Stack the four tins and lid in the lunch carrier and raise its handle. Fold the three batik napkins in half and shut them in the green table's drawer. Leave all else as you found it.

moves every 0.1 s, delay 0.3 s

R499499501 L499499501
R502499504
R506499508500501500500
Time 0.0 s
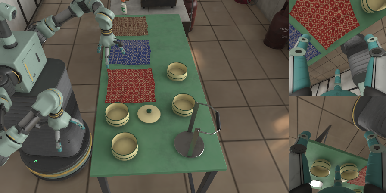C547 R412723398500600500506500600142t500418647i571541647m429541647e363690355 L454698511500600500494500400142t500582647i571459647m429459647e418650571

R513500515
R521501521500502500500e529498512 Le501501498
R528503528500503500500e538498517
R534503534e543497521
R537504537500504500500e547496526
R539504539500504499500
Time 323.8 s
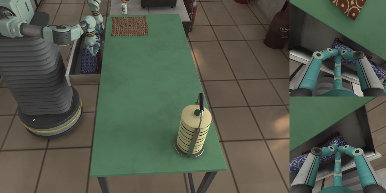C547 R413750582500600496417498444002t500492645i505506644m492506642e389673521 L412747649500600504590502456001t500507644i505496643m490494643e365680699

R507508500 L497514499
R505507500 L498511499
R504505500 L498508499
hold
hold
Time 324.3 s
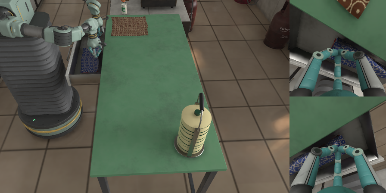C547 R416754582500600496417498444002t500492645i505506644m492506642e389675522 L411753649500600504590502456001t500507644i505496643m490494643e365684699

hold
L499499500
hold
hold
hold
R498499499 L498499499
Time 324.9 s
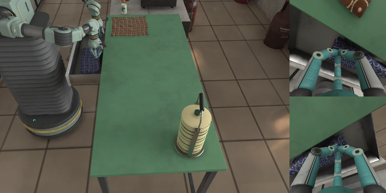C547 R417755583500600496417498444002t500492645i505506644m492506642e389676523 L411755649500600504590502456001t500507644i505496643m490494643e365685699

R496500499 L496500499
R493502498500500501500 L493501499500500501500
R491503498 L491503499
R488505498 L488504498
R486505498499500501500 L486505498500500501500
R485506498499500502500 L484506498500500502500
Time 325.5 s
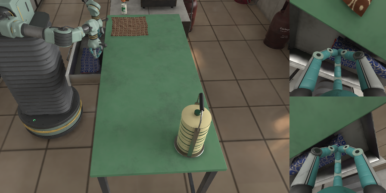C547 R415756582500600496417497444002t500492645i505506644m492506642e389676522 L409756649499600504590503456001t500507644i505496643m490494643e364685699

R485506498 L484506498
R485507498500500502500 L484507498500500502500
R485507498500500502500 L484506498500500502500
R485507497500500502500 L484507498500500502500
R485507497500500502500 L484507498500500502500
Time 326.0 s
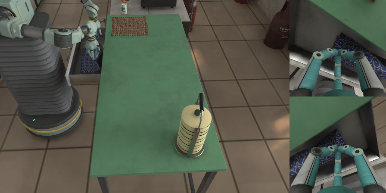C547 R410758582498600495417495444002t500492645i505506644m492506642e389678521 L404758648497600504590504456001t500507644i505496643m490494643e363687701

R485507497500500502500 L484508498500500502500
R485508498500500502500 L484508498500500502500
R485508498500500502500 L485508498500500502500
R486509498500501502500 L485508498500500502500
R486509498500501503500 L486508499500500503500
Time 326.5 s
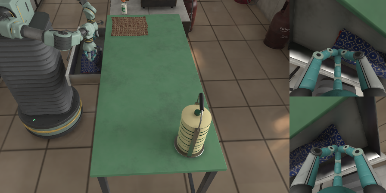C547 R404762581495600495417493444002t500492645i505506644m491506642e388681520 L398762648494600504590507456001t500507644i505496643m490494643e361689702

R487509498500500503500 L486509498500500503500e496511500
R487510499500500504500 L486510499500499504500
R488510499500500504500 L487510498
R488511499500500504500 L486510499500500504500
R488511499500500504500 L487510499500500504500
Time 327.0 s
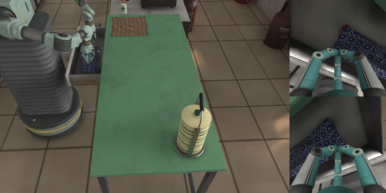C547 R399766580490599495417489445002t500492645i505506644m491506642e387684519 L392766647490599504589511456001t500507644i505496644m490494643e360693702

R488511499500500504500 L487511499500500504500
R488511499 L487511498500500504500
R489511499500500503500 L487511498499500504500
R488512499500500504500 L488511499
R489512498500500504500 L488511499500500503500
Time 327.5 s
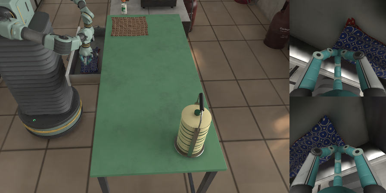C547 R394771580485599494418485445002t500492645i505506644m491506642e387688519 L387771647484599504589516456001t500507644i505496644m490494643e358696702

R489512499500500504500 L489512499500500503500
R490512499500501503500 L489512499500500504500
R491513499499501503500 L491513499
R493512499 L492512499500500502500
R494510499500500502500 L493511499
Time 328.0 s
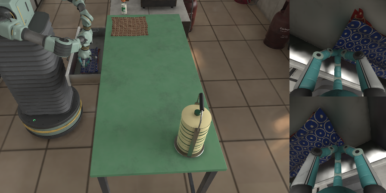C547 R390776580480598494419480445002t500492645i505506644m491506642e386692520 L382776646480598503588520456001t500507644i505496644m490494643e357699702

R495508499 L495508500500499501500
R497505499 L496505500
R498503499 L498503500
hold
hold
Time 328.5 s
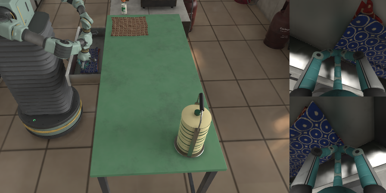C547 R388780579478597494419478445002t500492645i505506644m491506642e385695520 L380780646478597503588521457001t500507644i505496644m490494643e356702701

hold
L499498499
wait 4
Rt500502498i497495497m500499500 Lt500499499i498502498m502502499
Rt500490501i509502501m491504503 Lt500512502i510495502m493496502
Rt500481502i519508502m485508504 Lt500519502i519490503m486492503
Rt500480502i520510503m485509504 Lt500520502i519490503m486492503
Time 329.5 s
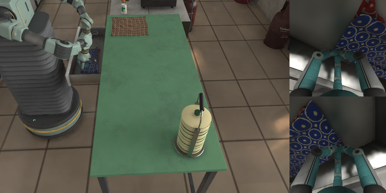C547 R388781579478597494419478445002t500491645i505506644m491506642e385695520 L380781646478597503588521457001t500507644i505496644m490494643e356702701

Rt500488501m490506502 Lt500512501
Ri506503501
Ri502501500
hold
hold
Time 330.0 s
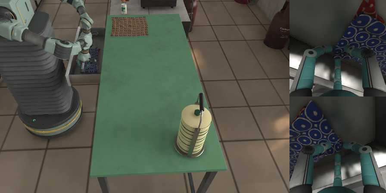C547 R388781579478597494419478445041t500471647i525514647m476514647e385695520 L380781646478597503588521457040t500528647i524486647m476486646e356702701

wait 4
R499498500
R500495500 L500496500
R500492500 L500492500
R502486499 L501486500
R502482499 L502482499
R504476498 L504476499
R504472497500500499500 L506472498
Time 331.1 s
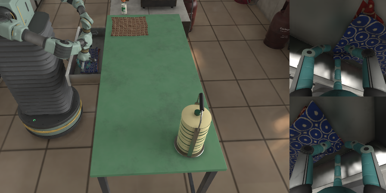C547 R388778579478597494419478445042t500471647i525515647m475514647e385694520 L380779646478597503588521457041t500529647i525486647m475486646e356701701

R506468495500500497500 L508468497500501497500
R507467493500500494500 L509467496501501495500
R507467491500499492500 L509467495501501492500
R507468489500499492500 L510468494501500492500
R508468488501499492500 L510468493500500491500
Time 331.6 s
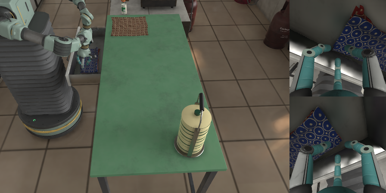C547 R391769578481598494419481445042t500471647i525515647m475514647e386687517 L383769646480598503588519457041t500529647i525486647m475486646e359695702

R508468488501500492500 L511469493500500492500
R508469488501500491500 L512468493500501491500
R508469488500500491500 L512468493501501492500
R508469488500500491500 L512468493501501491500
R508469488500499492500 L511469493501500492500
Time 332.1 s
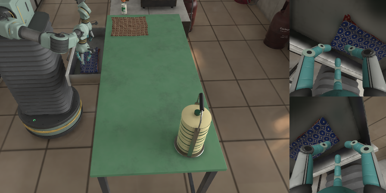C547 R395755574494600495417492445042t500471647i525515647m475514647e386677511 L389755643493600504590508456041t500529647i525486647m475486646e361688703

R508472489500499492500 L509472494501500492500
R506475490500499493500 L508476494500500493500
R504481492500500495500 L506481495500501495500
R503485494500500496500 L505485497500500496500
hold
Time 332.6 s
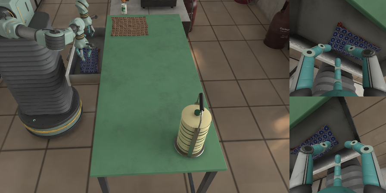C547 R399745570504600496417501444042t500471647i525515647m475514647e385669505 L393745641503600505590499456041t500529647i525486647m475486646e363681702

L501494499
hold
hold
L499499500
R499498500
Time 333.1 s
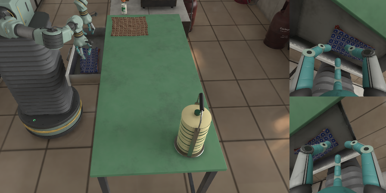C547 R400741568507600496417503444042t500471647i525515647m475514647e384666503 L395741640506600505590496456041t500529647i525486647m475486646e364679702

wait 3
L499499501
hold
R499498500
hold
hold
R499499500 B500502500
B500510500
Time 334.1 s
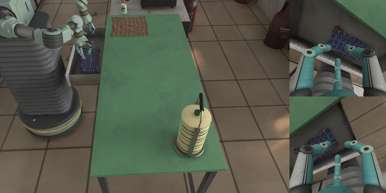C547 R400741568507600496417503444042t500471647i525515647m475514647e384666503 L395741641506600505590496456041t500529647i525486647m475486646e363679702

B500522500
B501535500
B501546500
B501555500
B501562499
B501566499
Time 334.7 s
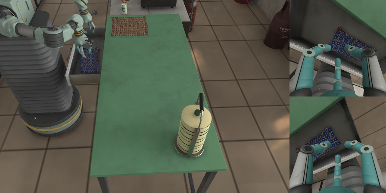C547 R399741577507600496417504444042t500471647i525515647m475514647e384666516 L394741649506600505590497456041t500529647i525486647m475486646e362679715

B501569499
L499499499 B501568500
B501565500
B501559500
B501552500
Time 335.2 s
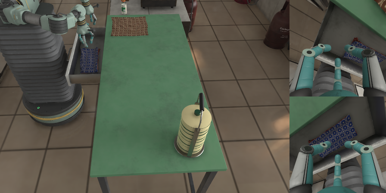C547 R397741609507600496417504444042t500471647i525515647m475514647e381666548 L393741681506600505590496456041t500529647i525486647m475486646e361679746

B501542500
B500530500
B500517500
hold
R499499497
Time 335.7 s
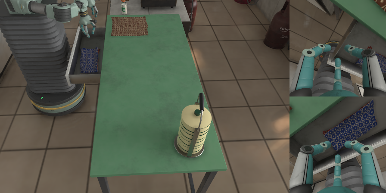C547 R396741637507600495417503444042t500471647i525515647m475514647e380666571 L391742709506600504590496456041t500529647i525486647m475486646e360679770

hold
hold
hold
hold
hold
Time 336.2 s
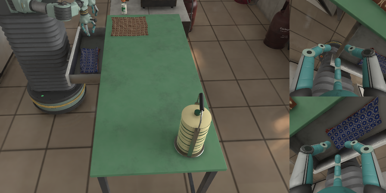C547 R396741637507600496417504444042t500471647i525515647m475514647e380666573 L391741709506600505589496456041t500529647i525486647m475486646e360679772

hold
hold
R502499500t500493500i506504500m493504500 L502499501t500508500i506496500m493496500
R506500502t500487500i512507500m488507500 L506499503t500514500i512493500m488493500
R511500504500500501500t500488500 L511500505
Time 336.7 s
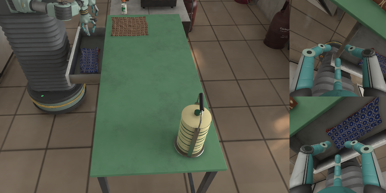C547 R396741638507600495417503444042t500471647i525515647m475514647e380666573 L391742710506600505590496456041t500529647i525486647m475486646e360679772

R516501506 L516501507500500501500i507496500
R521501507 L521501509
R524502509500500501500 L524501510500500502500
R526502509500500501500 L526501511
R527502509500500501500 L526502512501500501500
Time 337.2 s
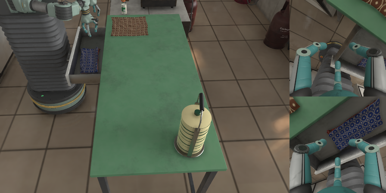C547 R400742639506600495417503444068t500458647i536521647m464521647e381666576 L395742712506600505590497456068t500542647i536479647m464479647e360679772

R527502509499500501500 L526502512501500501500
R527502509499500501500 L526502512501500501500
R526502509 L527502511
R526502509500501501500 L527501511500500501500
R527502509500501501500 L527501511500500501500
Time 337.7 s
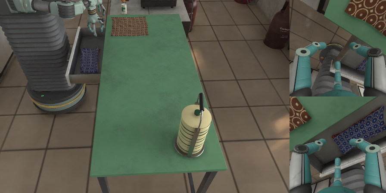C547 R410743643504600495417501444069t500458647i537522647m463521647e383667583 L405743717503600505590499456069t500543647i537479647m463479647e362678770

R527502509500500502500 L527501511501500501500
R527503509 L526502511501500501500
R527503508500500501500 L526502511501499501500
R527504507500500501500 L526503510
R526505506 L527505508500500501500
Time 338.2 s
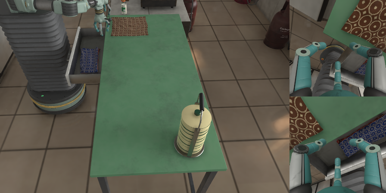C547 R422744647502600494417498444069t500458647i537522647m463521647e385668592 L417744721501600506590501456069t500543647i537479647m463479647e365677765

R526507505 L527507507
R525508504 L526508505
R524509503 L524508503
R520508502 L521508502
R516507501 L516507501
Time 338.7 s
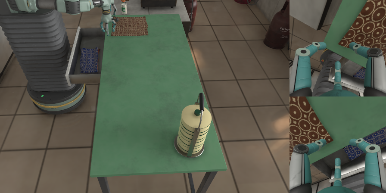C547 R434747650500600494417497444069t500458647i537522647m463521647e387671603 L429747726499600506590503456069t500543647i537479647m463479647e369678758

R511504500 L511505500
R506502500 L506502500
hold
hold
R498499499
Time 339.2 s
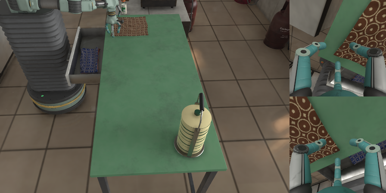C547 R441750651500600494417497444069t500458647i537522647m463521647e387675611 L436750726499600506590503456069t500543647i537479647m463479647e372679751

hold
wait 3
R497499498 L498497499
hold
hold
hold
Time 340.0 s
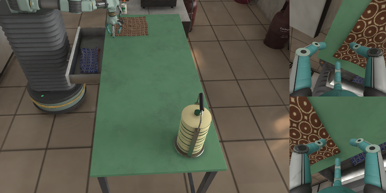C547 R441751651501600494417497444069t500458647i537522647m463521647e387675612 L436751726500600506590503456069t500543647i537479647m463479647e372680750

hold
R498501500 L498501500
R498503500 L497504500501501500500
R498505501 L497506500
R498505501 L497507500
R498505501 L497506499500502500500
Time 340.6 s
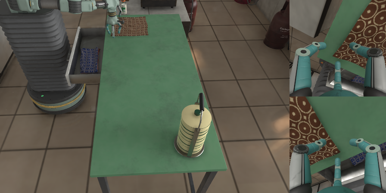C547 R441751651501600494417497444069t500458647i537522647m463521647e387675611 L436751726500600506590503456069t500543647i537479647m463479647e372680751

R499504500 L496506500
R498503499
R498501499 L497501500
hold
hold
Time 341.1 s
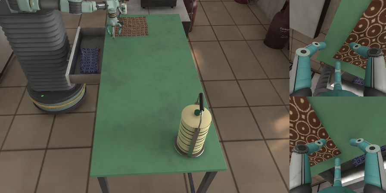C547 R441754651501600494417497444069t500458647i537522647m463521647e386677613 L435754727500600506589503454069t500543647i537479647m463479647e371681751

L499499499
R498500499 L499500499
R498502499 L499502500
R498503499 L498503500
R498504499 L498504500
R498504499 L498504500
hold
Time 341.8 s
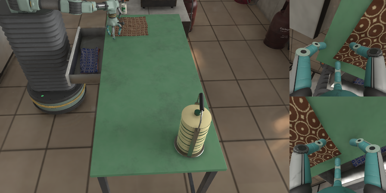C547 R441755651501600494417497444069t500458647i537522647m463521647e386678613 L435755727500600506589503454069t500543647i537479647m463479647e371682750

hold
R498503499
hold
hold
Lm499500501
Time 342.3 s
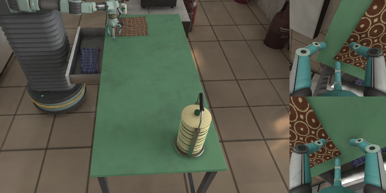C547 R441755651501600495417498444069t500458647i537522647m463521646e386678613 L435755727500600506589503454069t500543646i537479647m463479646e371682750

hold
Rt500499500
Rm500500501
Lm499500502
hold
Rt500508500i493496500m507496501 L498504499t500492500i492504500m507504501
R498503500t500512500i490494500m510494500 Lt500488500i489506500m510506500
R499503501t500512500i490494500m510494500 L499503498t500488500i489506500m511506500
Rt500512500i489494500m511493500 Lt500488500i489506500m511507500
R500503500t500512500i490494500m511493500 L500504499t500488500i491505500m511507500
R499503500t500501500i495497500m511493500 L501504499t500495500i495503500m511508499
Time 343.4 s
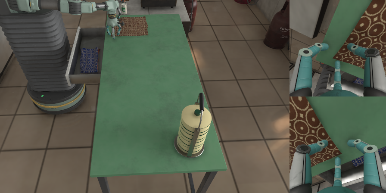C547 R441755652500600495417497444055t500466647i529517647m467520647e386678614 L435755726499600505589503454053t500533647i528484647m467480647e372682750

R498503500i495497500m505496500 L501504499t500496500i496502500m512509499
R497503501m505497500 L501503499i498501499m505506498
Rt500507498i496497498m504498498 L501503499t500495498i494504497m506507497
R498503502t500511497i493496496m508496496 Lt500492497i491506496m509508496
R498503501i493496496m508495496 L499502499
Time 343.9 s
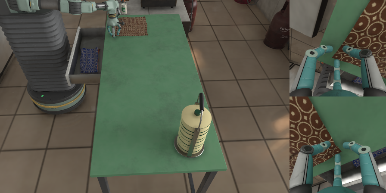C547 R441755652501600495417498444036t500470647i519511647m478513647e386678614 L435755725499600506588504453034t500522647i519489646m474482647e372682749

R496503501 L498502499m505503499
R495502501m503498499 L497502499t500496499i497501499
Rt500505499 L496502498i498501500m501501500
R496502501m501499500 L496502498t500496500m501501500
R496502501m501499500 L497502498
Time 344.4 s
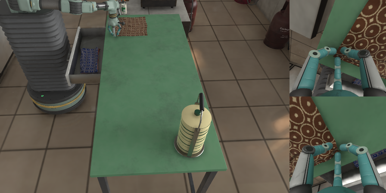C547 R442756653501600494417498444019t500478645i512507643m486509643e386678615 L436756724500600506588503453017t500516644i510494643m482489644e372683749

R496503501t500503500i499499500 L497503498t500499501i500500501m499500501
Rm501499500 Li501499501m498499501
Rt500503500i499499500m501499500 Lt500501501i502499502
Ri499499500m502499500 L496504499m497499501
Li502499501
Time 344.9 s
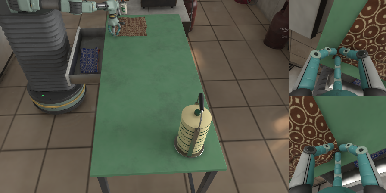C547 R442756654502600494417498444015t500481645i511506643m488508643e386678616 L436756724501600506589502454016t500514645i511494645m482489644e372683748

Rt500503499i498499500 Li502499501m496499502
Rt500502500i499500501 Lt500502502
Ri501501501m499500500 Lm496498502
Rt500500501i502502502m498500502
Ri503502502m497501502
Rt500499501i503502502m496501502 L499499499500500500500
L497499499
Rt500499501 L496499499500500501500
Ri502501500m497501501 L496497499m497499501
L497495499
